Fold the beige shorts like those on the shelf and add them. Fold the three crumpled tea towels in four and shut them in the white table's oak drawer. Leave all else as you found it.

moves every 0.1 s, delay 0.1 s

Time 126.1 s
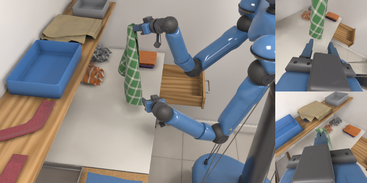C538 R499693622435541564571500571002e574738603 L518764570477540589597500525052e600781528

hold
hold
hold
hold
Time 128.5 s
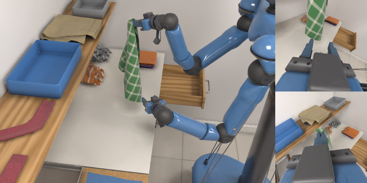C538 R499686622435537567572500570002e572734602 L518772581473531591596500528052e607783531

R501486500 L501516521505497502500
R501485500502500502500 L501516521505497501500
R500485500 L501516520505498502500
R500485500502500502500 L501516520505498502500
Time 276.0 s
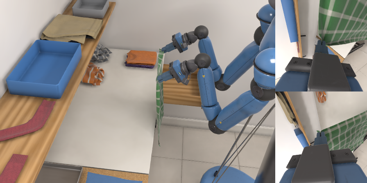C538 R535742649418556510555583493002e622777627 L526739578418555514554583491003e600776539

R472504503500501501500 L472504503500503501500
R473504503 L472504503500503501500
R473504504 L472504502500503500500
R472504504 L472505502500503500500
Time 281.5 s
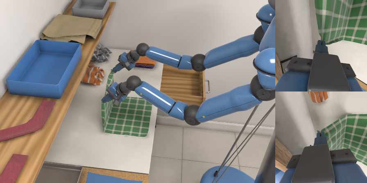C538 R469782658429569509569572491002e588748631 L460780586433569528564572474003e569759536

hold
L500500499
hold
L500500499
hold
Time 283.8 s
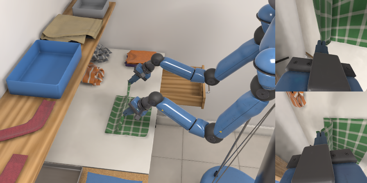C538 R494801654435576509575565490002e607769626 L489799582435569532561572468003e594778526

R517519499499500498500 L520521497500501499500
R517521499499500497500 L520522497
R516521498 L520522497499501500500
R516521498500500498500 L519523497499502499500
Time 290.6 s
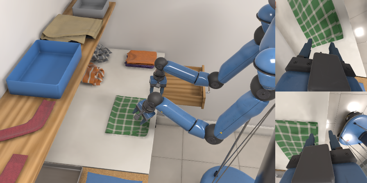C538 R533819646493600501599507508050e613773624 L505805581467586538556550434060e593778525

R498499494500490500500 L494501506498503501500
R497498492501487501504 L492501507497505502503
R497499491501485501500 L492502508496506502500
R497499491501483501500 L491501509495506502500
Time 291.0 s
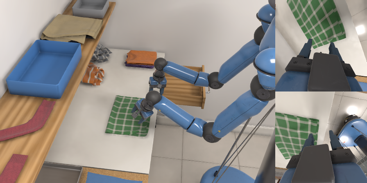C538 R532819644493600501597507522054e613773623 L503806583467587537551549430060e591777526

R497498490501483501500 L490501509495506502500
R497499490501483500505 L491501510496506503500
R497499490500483500500 L491502509496506503500
R497498490500483501500 L491502509496506502503
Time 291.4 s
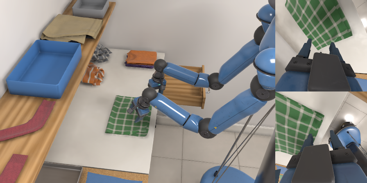C538 R530818639492600500587507549059e612773622 L498807588468589533542545421063e585773531

R497498490501484501500 L491502509496506502500
R497499490501484501504 L491502509495506502500
R496499490501483501500 L491502509495506502500
R497499490501483501500 L490501509496506503500
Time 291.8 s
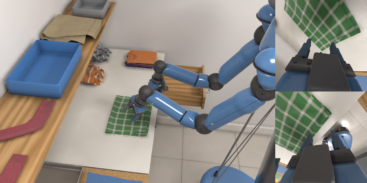C538 R529818635491600499574508567063e612773620 L495808591468590531534541415066e582770534

R497498490500483500500 L490501509496505503500
R497498490500483500504 L490502509496505502503
R497499490501484501500 L490502509496506502500
R497499490501484501500 L491501509495506503504
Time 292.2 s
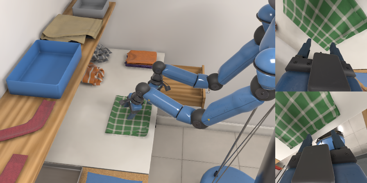C538 R527817631490599497554508584067e611772619 L490809595467590528525536410066e577765538

R497499490501483501500 L491501509495506503500
R497499490501483501504 L491501509496506502500
R498499490500484500500 L491502509496506502500
R498498491500486500500 L492501508496505502500
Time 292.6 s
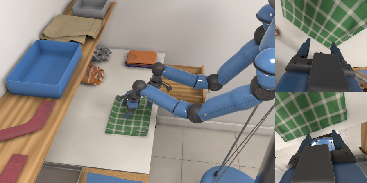C538 R525817626490599496527507596071e610771618 L486810600466591524514530406070e572759543

R498499494500489501500 L494500506497504502500
R498499496501492501500 L496500504
L499501502499501500500
R500499499
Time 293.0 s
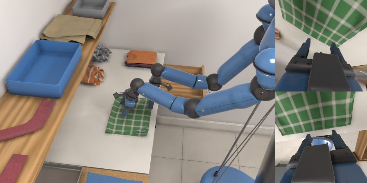C538 R524817624490599495512506599071e609771617 L483810602466591522508527404070e570756545

L500499500
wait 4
R501499500
L500499500
hold
hold
hold
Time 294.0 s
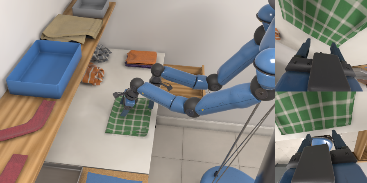C538 R525816624490599495513506599071e609771617 L483810602466591522508526404070e570755546

R500500499 L501500499 B501500500
R500500497 L501499497 B501501498
R500500496500499500500 L500500494500499500500 B502501496
R500500494500498500500 L500500492 B502501494
R499499493 L501500491500498500500 B503501493
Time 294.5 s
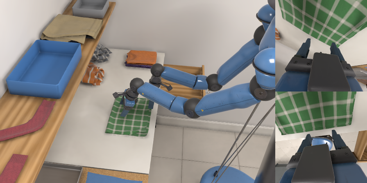C538 R525817623490599495512506599071e609771617 L483810602466591522508526404070e570757545

R499499492500498500500 L501500489500498500500 B503502491
R499500490500497500500 L501500486500498500500 B504502489
R499500487500497500500 L501499483500497500500 B505502487
R499499485500497500500 L501500481500497500500 B506502485
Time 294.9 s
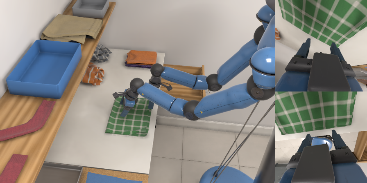C538 R524816623490599495512506599071e609771617 L483810601466591522508526404070e570760544

R499499485499497500500 L501500481500497500500 B506503484
R499500484499497500500 L502501479500496500500 B506503482
R499500482500496500500 L502500477500496500500 B506503481
R499500482500496500500 L502499475500496500500 B507504480
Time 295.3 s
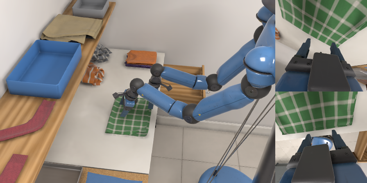C538 R524817623490599494512507599071e609771616 L483810602466591522508527404070e569765544

R499499481500496500500 L502499474500496500500 B508504479
R498499479500495500500 L502500473500495500500 B508504478
R498500479500495500500 L502501472500495500500 B508504478
R499500479500495500500 L502500472499495500500 B509504477
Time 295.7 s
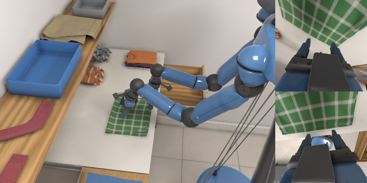C538 R524816622490599494512507599071e609771616 L483810601465591522509527404070e568769543

R499500478500495500500 L502500471499495500500 B509504477
R498500478500495500500 L502500471500495500500 B509504476
R498500478500495500500 L503500471500495500500 B508504476
R499499478500495500500 L502499471500495500500 B509504476
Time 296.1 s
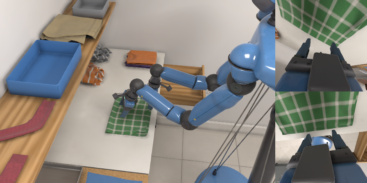C538 R524817622490599495511506599071e608771616 L482810600465591522509527404070e567774543

R499499478500495500500 L502500471500495500500 B509504477
R499500478500496500500 L503500472500496500500 B509504477
R499500479499496500500 L502500473500496500500 B508504477
R499500480499495500500 L502500474500495500500 B508504478
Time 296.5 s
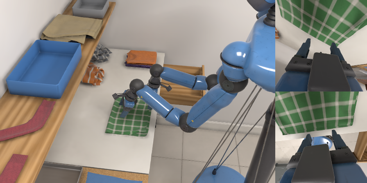C538 R524817622490599494512507599071e608771615 L482810600465591522509527404070e566778543

R499499481500495500500 L502500474499495500500 B507503479
R499499481500496500500 L502500476499496500500 B507503480
R499500483500497500500 L502499477500496500500 B507503481
R499500484500497500500 L503500479500497500500 B507503483
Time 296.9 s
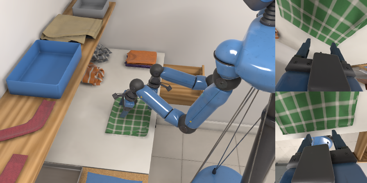C538 R524816622490599494512507599071e608771615 L482810600465591522509526404070e565780543

R499500485500496500500 L501500481500497500500 B506503484
R499499486500497500500 L501500482500497500500 B505503485
R500499488500497500500 L501499484500497500500 B505503487
R500499490 L502500486500497500500 B504502489
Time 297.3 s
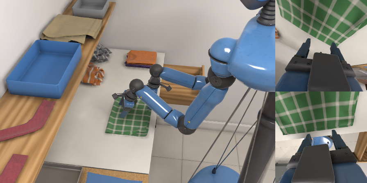C538 R523816622491599495511506599071e608771615 L482810600465591522509527404070e564782543

R499500491500498500500 L502500489 B503501491
R499500493 L501500491500499500500 B503501492
R500500495500499500500 L501499493500499500500 B502501494
R500500496 L500499495 B501501496
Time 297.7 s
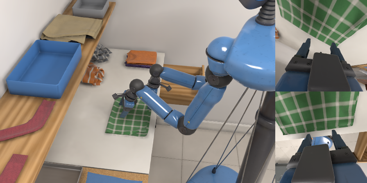C538 R523816622490599495512506599071e608771615 L482810600465591522509527404070e565783544

L500500497
hold
hold
hold
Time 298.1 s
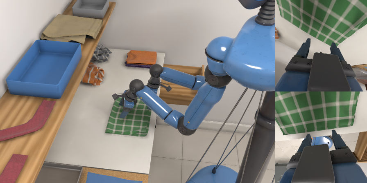C538 R523816621491599495512506599071e608771615 L482810599465591522509527404070e565783543

R500501498 L497502506499501498500
R499502495501500500500 L493505511497503497500
R499504491 L488509518495505495500
R498505489501500500500 L486511523494506493500
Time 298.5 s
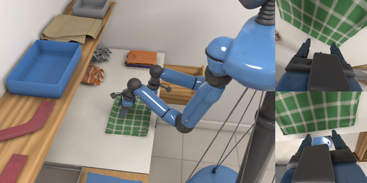C538 R523817620491599496512506599071e608771614 L480812603469593520507523403070e562782546

R498507489502501500500 L485512524494506492500
R498507490502501500500 L485513524493507491500
R499508490 L487513522493507491500
R499508491502500500500 L489513518493507491500
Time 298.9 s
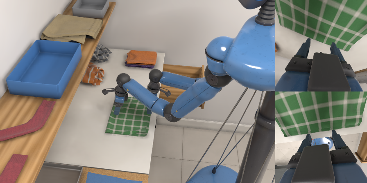C538 R522820615491600498513503599071e607771612 L473818614483598513499513401070e548774557

R499508493 L493513513492507491500
R500509496502500500500 L495513509493507491500
R500509498 L498513505495506493500
R500510498 L500512501496504496500
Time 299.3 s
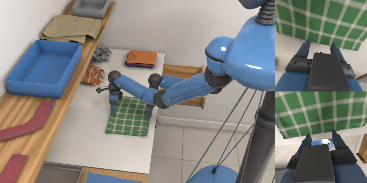C538 R522824613491600501513500599071e607771610 L470824619497600503490503401070e536761568

R500510499500501500500 L501512499498502498500
R500511500 L501512499
R500511500 L500512500
R500510500 L500511500
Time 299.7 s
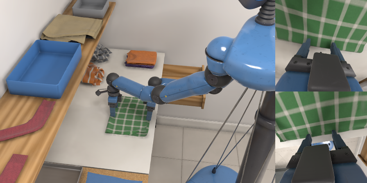C538 R522829612491600501513500599071e607771610 L470829619500600500487500401070e533757570

R501508500 L500508500
R500506500 L500506500
hold
hold
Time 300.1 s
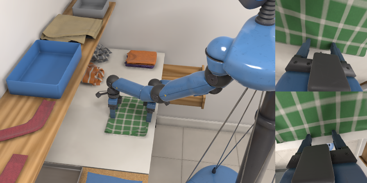C538 R522832612491600501513500599071e607770610 L470832619500600500487500401070e532756571

hold
R501502500500500499490 L500502500500500500490
R501502500500500499490 L500502500500500500490
R500502500500500500490 L500502500500500500490
hold
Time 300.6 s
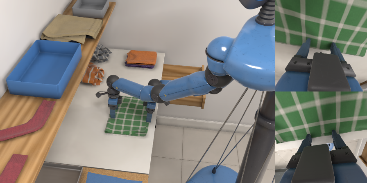C538 R522832612491600501513500599071e607770610 L470832619500600500487500401070e532756571

R501502500500500500490
L500502500500500500496
hold
hold
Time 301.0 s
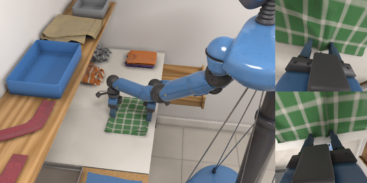C538 R522832612491600501513500599058e607771609 L470832619500600500487500401057e532756571

R500502500500500499490 L501502499500500500490
R500503500500500499490 L501502499500500500490
R501503500500500499494 L500503500500500499495
L500503500
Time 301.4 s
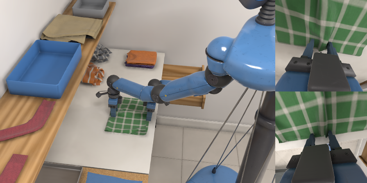C538 R522832612491600502513500599042e607770609 L470832619500600500487500401042e532755571

hold
hold
R501503500500500500490 L500503499500500500490
R501503500500500500490 L500503499500500500490
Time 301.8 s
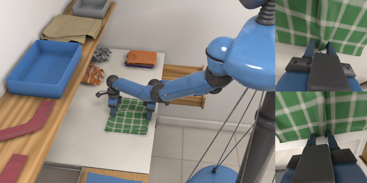C538 R522832612491600502513500599032e607770609 L470832619500600500487500401033e531755571

R501503501500500499497 L500503500500499500496
hold
hold
hold
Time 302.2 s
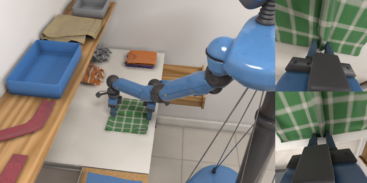C538 R522832612491600501513500599032e607770609 L470832619500600500488500401029e531755571

hold
R500503500 L500503499
R500503500500500500490 L500503499500500500490
R501503500500500500490 L500503499500500500490
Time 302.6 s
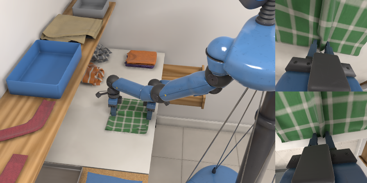C538 R522832612491600502513500599020e607770609 L470832619500600500488500401019e532756571

R501503500500500499494 L500503500500500500495
hold
hold
hold
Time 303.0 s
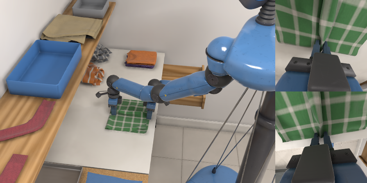C538 R522832612491600502513500599014e607770609 L470832619500600501488501401014e532756571

R501503500500500500493 L500503499500501500493
R501503500500500500493 L500503499500501500493
hold
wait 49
R501495501500499499500 L501494499500499499500
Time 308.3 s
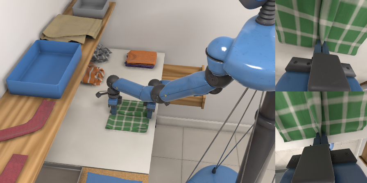C538 R522832612491600502513499599007e607770609 L470832619499600501487501401007e532756571

R501487501501499499500 L500486499501499499500
R500481501502499499500 L499481499502499500500
R500480501503499500500 L501481498502499500500
R501480501503499500500 L501480498503498500500
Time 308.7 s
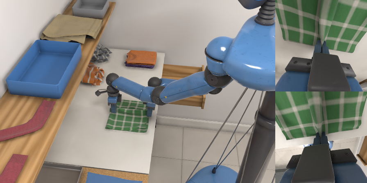C538 R522828613492600503512498599007e607770609 L470827619500600502488502401007e533758569

R501482501502499500500 L500481499
R500489501501499500500 L500489500
hold
hold
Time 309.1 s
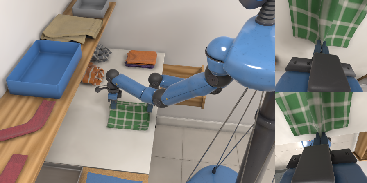C538 R522820613491599506510495599007e607770609 L470820618500600505490505401007e534760567

hold
L500499500501500500500
hold
L500500499
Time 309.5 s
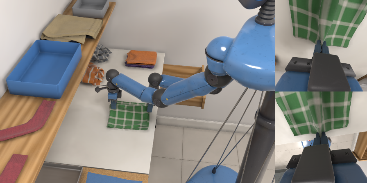C538 R522820613492599506510495599007e607770609 L470820619500600505490505401007e534760567

hold
hold
R500495501502499500500 L500495499502499500500
R500489502504497500500 L500489498504497500500
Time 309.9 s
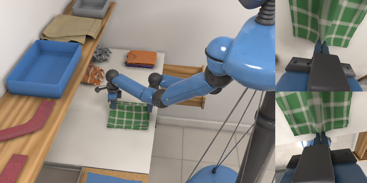C538 R522820613492599506510494599007e607770609 L470820618500600506490506401007e534760567

R500482504507495500500 L500483496506495500500
R501478507509493499500 L501478495508493499500
R501475509510492499500 L501475495510492499500
R501474511511492500500 L501475495511492500500
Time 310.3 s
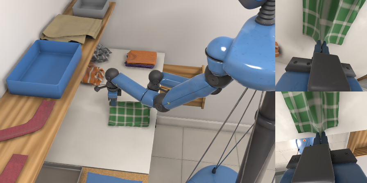C538 R522811616491598518500482598007e606770607 L470810616500598519500519402007e536765562

R500474513511491501500 L501475496510491501500
R501475515510489501500 L502475497509489501500
R501476517510488501500 L503476498510488501500
R501477519510488502500 L505477499510488502500
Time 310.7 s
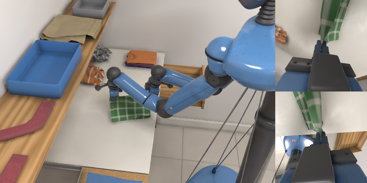C538 R522799623486594531485467593007e607770607 L471799615494594533515534407007e540769556

R501481521510488502500 L507481499509488502500
R502485523509489502500 L508484500509488502500
R505489526506488501500 L511489502506488501500
R508493528503487501500 L515494505503488500500
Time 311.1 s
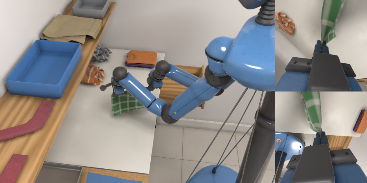C538 R523793631478589539472456585007e609772608 L474793615485589542529545415007e544773553

R512496532501488501500 L522496511501488500500
R517497536500488500500 L528497515500487500500
R521496540500487500500 L533497519499487500500
R524496542501487500500 L537497522499488500500
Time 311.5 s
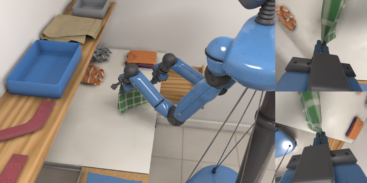C538 R529791646470589535456455578007e616776614 L484791620477589540544546423007e552777553

R526498542501488500500 L539498524500488500500
R526499541500488500500 L539499524500487500500
R524499539500488500500 L538499523500487500500
R523499537501488499500 L537499522500488499500
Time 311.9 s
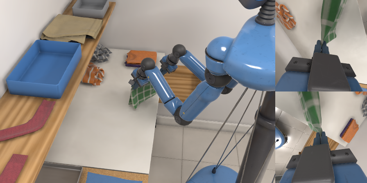C538 R542790666463589528441455566007e627779622 L503790631469589533560545434007e564779557

R522499536501489499500 L536499522500489499500
R521500535500490500500 L535500522500490500500
R521500534500490500500 L535500522500490500500
R521500533500490499500 L536500521500490499500
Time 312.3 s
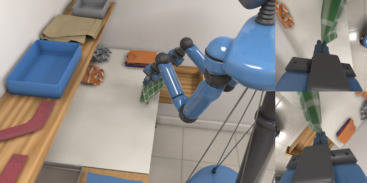C538 R550790680460589522431455557007e630780627 L517790640465589528569545443007e568779561

R521500533500490499500 L537500522500490499500
R521501533500490500500 L537501522500490499500
R522501532500490500500 L537501523500490499500
R522501531500490499500 L537501523500490500500
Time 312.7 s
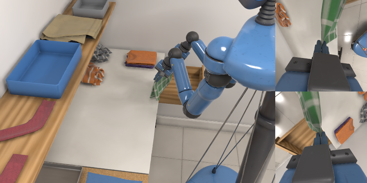C538 R561791696457589514422455544006e633778636 L536791650461590522578544456007e575776569

R520501529500491499500 L536501522500491500500
R518501526500492500500 L533501520500492499500
R514501520500493500500 L525501516500493499500
R510500513500495499500 L517501511500495500500
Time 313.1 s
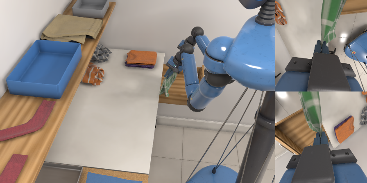C538 R568791707456589509417456535006e635776642 L549791659459590517583544466007e580773576

R505500506 L509500505
hold
hold
hold
